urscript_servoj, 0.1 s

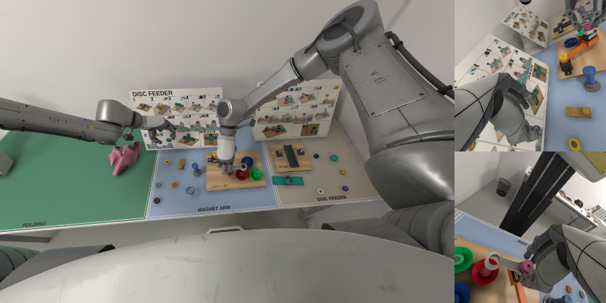R joints 94 32 -124 95 -34 52 55, 421 -38 123, 0 0 -100, -97 25 0, 27, tips 15 28 134, 26 72 135, 6 72 135, -11 44 71. L joints 88 69 -128 114 38 -2 44, 576 239 133, 0 -1 -100, -51 86 -1, 41, tips 14 -22 134, 25 -79 136, 7 -80 135, -11 -43 71. Torso joints 804. Base. Head -5 57. Camera 126 -4 689, 54 -5 -84, -9 -100 0
servoj([1.6420, 0.5623, -2.1569, 1.6575, -0.5998, 0.9158, 0.9524]) # right
rq_move(188) # right
set_thumb([0.015, 0.028, 0.134]) # right
set_index([0.026, 0.072, 0.135]) # right
set_middle([0.006, 0.072, 0.135]) # right
set_ring([-0.011, 0.044, 0.071]) # right
servoj([1.5392, 1.2012, -2.2379, 1.9849, 0.6579, -0.0428, 0.7748]) # left
rq_move(153) # left
set_thumb([0.014, -0.022, 0.134]) # left
set_index([0.025, -0.079, 0.136]) # left
set_middle([0.007, -0.080, 0.135]) # left
set_ring([-0.011, -0.043, 0.071]) # left
set_torso([0.804])
set_base([0.000, 0.000, 0.0000])
set_head([-0.0875, 0.9944])

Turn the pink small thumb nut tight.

rq_move(196) # right
set_thumb([0.015, 0.031, 0.134]) # right
set_index([0.026, 0.069, 0.135]) # right
set_middle([0.007, 0.069, 0.135]) # right
set_ring([-0.011, 0.044, 0.070]) # right
rq_move(154) # left
set_base([0.000, 0.000, -0.0003])
